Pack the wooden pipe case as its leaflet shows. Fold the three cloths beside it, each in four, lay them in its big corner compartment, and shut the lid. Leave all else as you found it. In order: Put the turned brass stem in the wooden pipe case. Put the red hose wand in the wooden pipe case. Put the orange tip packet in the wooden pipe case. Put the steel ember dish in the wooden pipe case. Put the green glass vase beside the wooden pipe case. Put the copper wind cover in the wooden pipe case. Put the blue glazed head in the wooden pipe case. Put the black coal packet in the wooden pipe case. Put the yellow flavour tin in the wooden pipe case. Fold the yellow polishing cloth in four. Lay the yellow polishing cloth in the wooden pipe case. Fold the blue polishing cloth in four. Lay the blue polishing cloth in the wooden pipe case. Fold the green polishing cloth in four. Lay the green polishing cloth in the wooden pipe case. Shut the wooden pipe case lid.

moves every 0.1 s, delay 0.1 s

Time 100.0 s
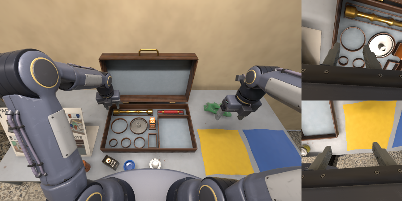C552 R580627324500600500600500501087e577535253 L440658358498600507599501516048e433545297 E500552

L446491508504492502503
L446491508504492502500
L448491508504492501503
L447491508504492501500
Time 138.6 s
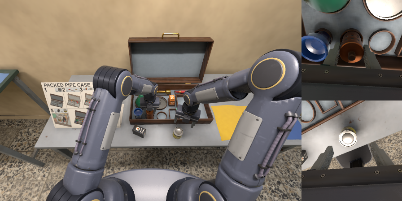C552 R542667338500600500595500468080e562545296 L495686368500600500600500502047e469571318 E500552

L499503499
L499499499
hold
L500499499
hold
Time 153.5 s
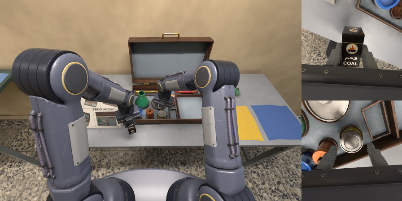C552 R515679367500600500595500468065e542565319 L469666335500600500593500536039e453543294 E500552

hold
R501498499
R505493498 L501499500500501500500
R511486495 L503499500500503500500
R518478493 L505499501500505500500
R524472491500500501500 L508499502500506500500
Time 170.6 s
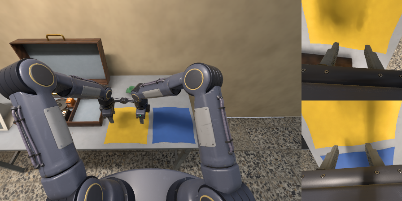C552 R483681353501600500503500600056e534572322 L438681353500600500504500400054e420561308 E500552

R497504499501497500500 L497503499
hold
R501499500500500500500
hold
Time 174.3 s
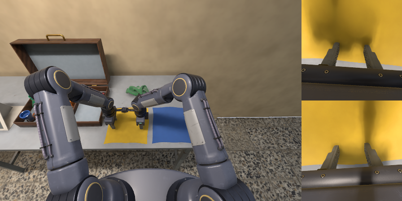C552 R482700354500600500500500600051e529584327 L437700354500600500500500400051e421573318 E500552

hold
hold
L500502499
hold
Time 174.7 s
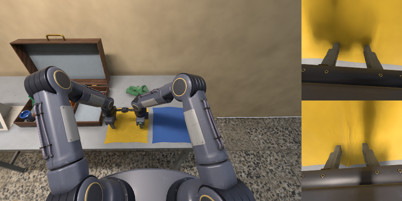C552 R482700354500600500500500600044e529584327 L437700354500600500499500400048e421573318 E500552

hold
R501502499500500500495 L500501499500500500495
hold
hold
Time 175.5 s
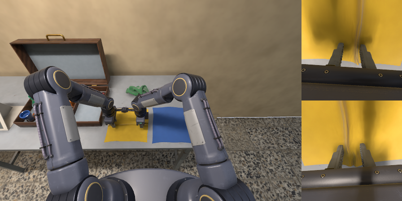C552 R482700354500600500500500600034e529584327 L437700354500600500499500400034e421573318 E500552

hold
R501502499500500500496 L500502499500500500495
hold
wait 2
R501502499500500500494 L500502498500500500495
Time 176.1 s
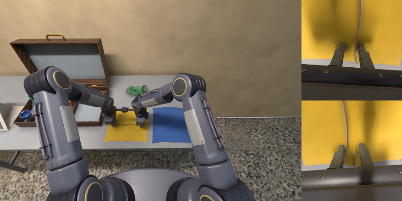C552 R482700354500600500500500600030e529584327 L437700354500600500500500400029e421573318 E500552

hold
hold
hold
R501502499500500500495 L501502498500500500495
hold
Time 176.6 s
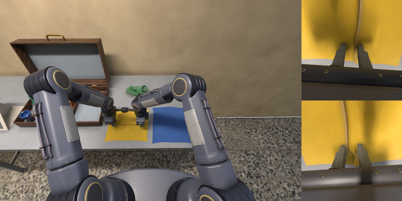C552 R482700354500600500500500600024e529584327 L437700354500600500500500400024e421573318 E500552

hold
hold
R501502499500500500495 L500502499500500500494
hold
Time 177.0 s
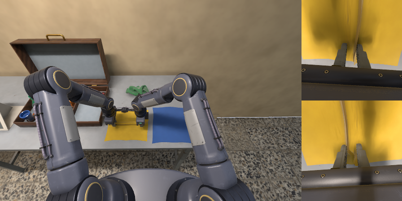C552 R482700354500600500500500600015e529584327 L437700354500600500500500400015e421573318 E500552

hold
hold
R501502499500500500493 L500502498500500500493
R501502499500500500493 L500502498500500500493
R501502499500500500495 L500502498500500500495
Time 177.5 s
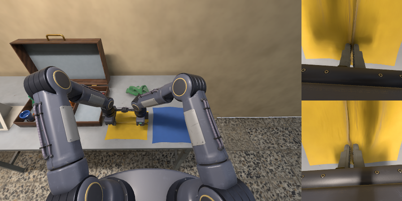C552 R482700354500600500500500600006e529584327 L437700354500600500500500400005e421573318 E500552

hold
hold
hold
hold
hold
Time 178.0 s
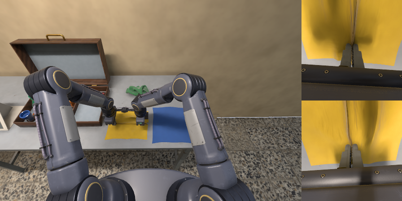C552 R481700354499600500500500600003e529584327 L437700354501600500500500400002e421573318 E500552

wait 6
R502498498 L500498498
R502494497 L500494497
R502488497 L500488497500500501500
R502483496500500499500 L500482497
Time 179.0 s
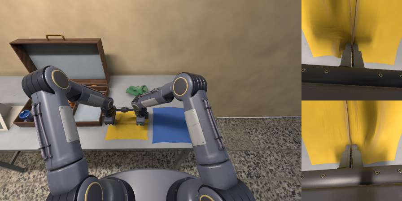C552 R482697353499600500500500600003e530582326 L437697353500600500500500400002e421571316 E500552

R502479497 L500479496
R502478496 L500478496
R502477496 L500477496
R502477495 L500476495
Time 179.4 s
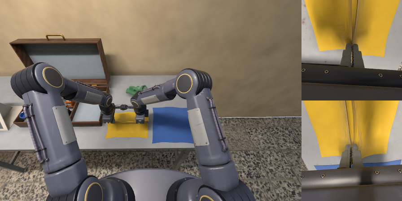C552 R482690352500600500500500600003e531578324 L437690353500600500500500400002e420566313 E500552

R502478495 L499477495
R502477495 L499477495
R502478495 L500478494
R502478495 L500478494
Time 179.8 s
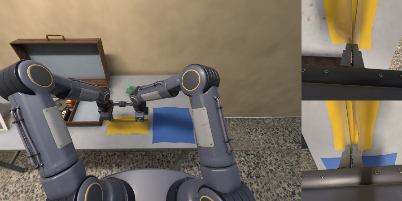C552 R482681351500600500500500600003e534571321 L437681351500600500500500400002e419560307 E500552

R502480495 L499479495
R502482495 L499481495
R502485495 L500485496
R502488496 L500488496
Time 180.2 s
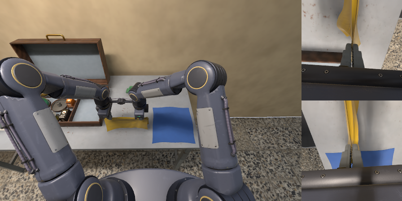C552 R482673349500600500500500600003e536566319 L437673349500600500500500400002e418555302 E500552

R502491497 L500490497
R502494498 L499493497
R502496499 L499496498
hold
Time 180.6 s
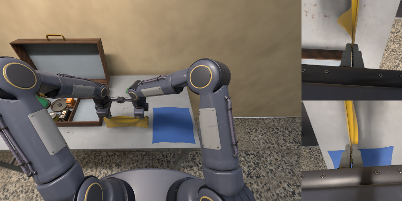C552 R482669348500600500500500600003e537563317 L437669348500600500499500400002e418552299 E500552

hold
hold
hold
hold
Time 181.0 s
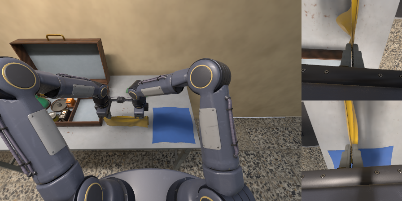C552 R482669348500600500500500600003e537563317 L437669348500600500499500400002e418552299 E500552

hold
hold
hold
hold
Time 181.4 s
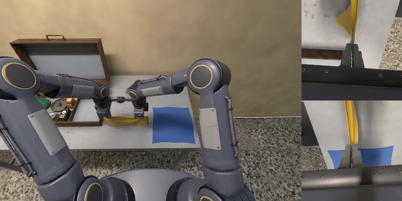C552 R482669348500600500500500600003e537563317 L437669348500600500499500400002e418552299 E500552

hold
hold
hold
hold
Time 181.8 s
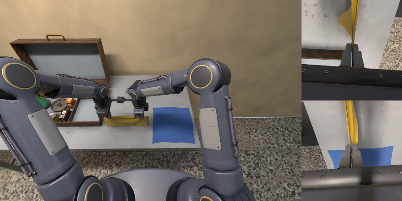C552 R482669348500600500500500600003e537563317 L437669348500600500499500400002e418552299 E500552

hold
hold
hold
hold
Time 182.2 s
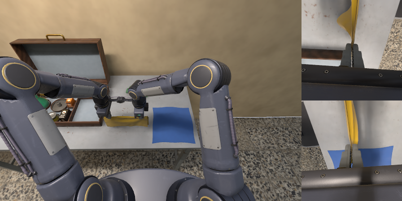C552 R482669348500600500500500600003e537563317 L437669348500600500499500400002e418552299 E500552

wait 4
Le505500502
Le514496503
R502500499 Le521494504
Le524494504
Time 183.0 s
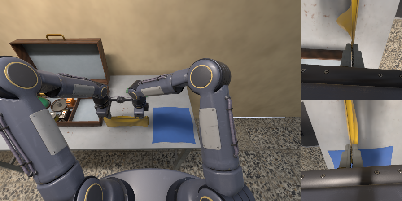C552 R482669348500600500500500600003e537563317 L437669348500600500500500400002e420552299 E500552

Le525495504
Le525496503
Le525497504
Le525498504
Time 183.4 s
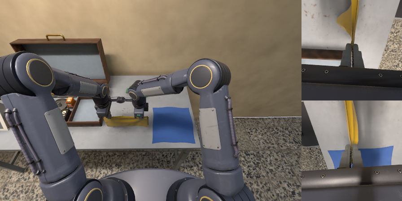C552 R482669348500600500500500600003e537563317 L437669348500600500500500400002e430549300 E500552

Le522499503
Re491497495
Re483492490
Re479490488
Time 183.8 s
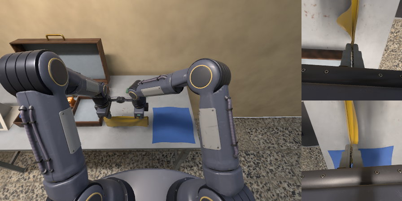C552 R482669348500600500500500600003e533561314 L437669348500600500500500400002e437548300 E500552

Re479491488
Re479493488
R502499502 L499499501
R502499505e492501498 L499499505
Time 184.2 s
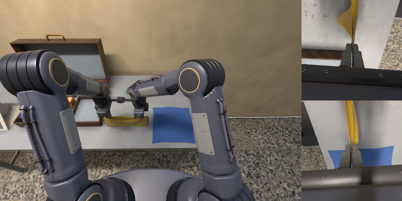C552 R482669348500600500500500600003e528559311 L437669348500600500500500400002e438548301 E500552

R502499510 L500499510
R501499513 L500499513
R501499517 L499498516
R501499519 L499498519
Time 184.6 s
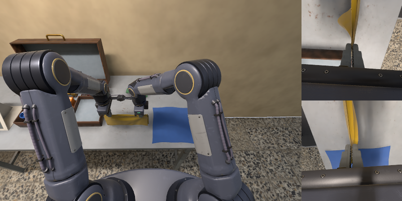C552 R482669352500600500500500600003e526559311 L437669352500600500500500400002e438549302 E500552

R501498521 L500498521500499501500
R501498521 L500498521
R501498521 L500498520
R501498521 L500498520500500500500
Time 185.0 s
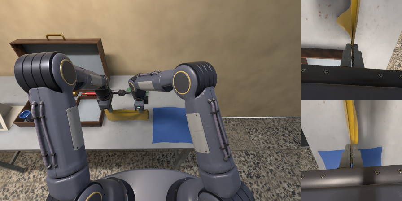C552 R482668361500600500500500600003e526565315 L437668361499600500501500400002e439553307 E500552

R501500519501499499500 L500500519
R501503516502499500500 L500503515501500500500
R501507506503500500500 L500506506503500500500
R501509494504500500500 L501509493504500500500
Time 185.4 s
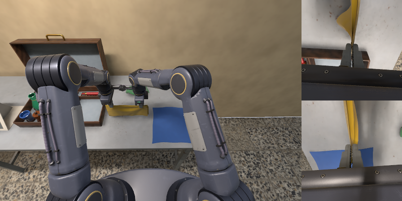C552 R482669368500600501499499600003e525568317 L437669368500600500501500400002e439556310 E500552

R501511485505500500500 L500511485505500501500
R501511483505500500500 L500511483505500501500
R501512484506500500500 L501511484506500500500
R501512484507500500500 L500511484507500500500
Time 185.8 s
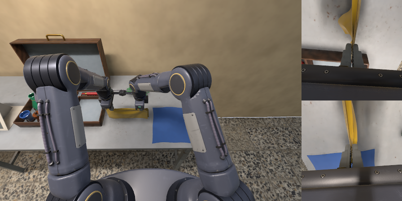C552 R482673364500600507500493600003e524566315 L437673364499600506500506400002e439555309 E500552

R502511484508500500500 L500511484508500500500
R501511484508500500500 L500511483508500501500
R501511484508500500500 L501511484508500501500
R501512484508500499500 L501511484508500500500
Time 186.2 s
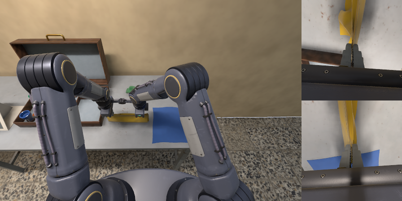C552 R482678358499599517499483599003e519562310 L437678358499599517500517401002e438553307 E500552

R501511484509500499500 L500511484508500500500
R501511484509500500500 L500511485509500500500
R501512484509500500500 L501512484509500501500
R502512485509500500500 L500511484509500501500
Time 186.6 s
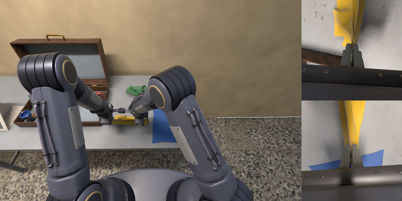C552 R482683352500596529499471596003e508561302 L437683352499596528500528404002e438554307 E500552

R501511485509500500500 L500511485509500500500
R501511484509500500500 L500511485509500500500e497512510
R501511485509501500500 L500511485509500500500e497514513
R502512485509501500500 L501512485509500501500e499518515
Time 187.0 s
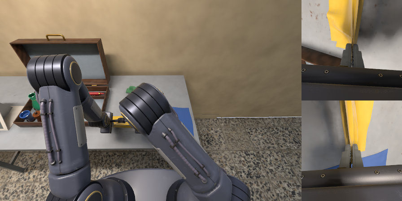C552 R482689345499591542499458591003e487567284 L437689345499591542500542409002e439558312 E500552

R502511486509500500500 L501511487509500500500e499520516
R502511488508500500500 L500510488508500500500e503521516
R501509490507500500500 L500508490507500500500
R502508492506500499500 L501507492505500501500
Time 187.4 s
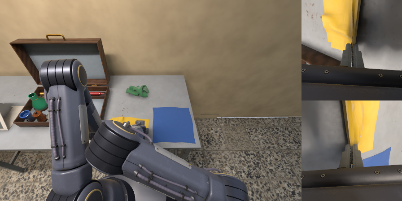C552 R482693341499586551500449586003e476575271 L437693341499586551500551414002e439564317 E500552

R502505493504500499500 L501504495504500501500
R502503495503500500500 L500503495503500500500
R501502497
hold
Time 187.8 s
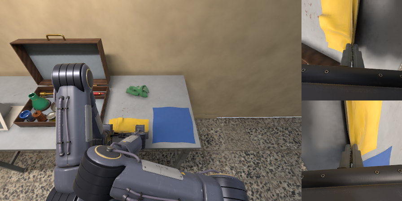C552 R482696338499582557499443582003e470584261 L437695338499583556500556417002e440570321 E500552

L501499499
hold
R502499499500500500519 L501499499501500501520
hold
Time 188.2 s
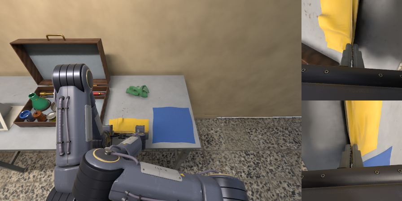C552 R482696338499582557500443582003e470585261 L438696338499583556500556417002e439571321 E500552

hold
hold
hold
hold
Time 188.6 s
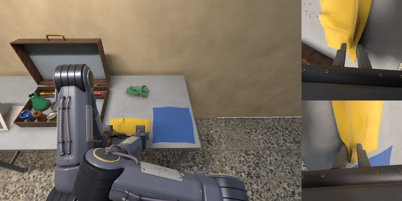C552 R483696338499582557500443582022e470584261 L437696338498582557499557418022e440571322 E500552

hold
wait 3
R500493493 L501492495
R501484489500501500503 L501484490499499500503
R504475488497502500500 L500476487496498499500
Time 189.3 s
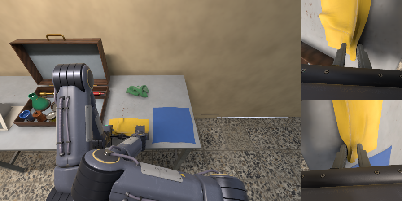C552 R483693336499582557500443582022e471581258 L438693336498583556500556417022e440568319 E500552

R507471491492502501509 L500473489491497499508
R510473498487504502500 L499474497487496498500
R514477505483505502505 L500479503484495498514
R514477510482506502500 L498481506482494498500
